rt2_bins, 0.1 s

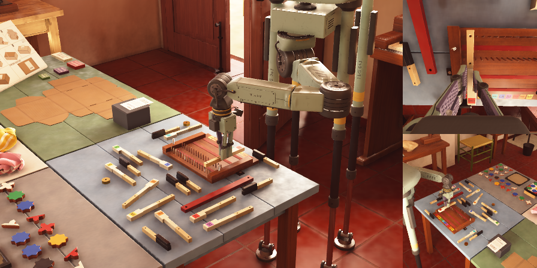R 554 -110 68, -4 1 -100, -34 -94 0, 12. Base. Camera 2043 744 999, -76 -48 -45, -52 85 -3

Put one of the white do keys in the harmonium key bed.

0 129 131 127 128 128 128 254 128 128 128
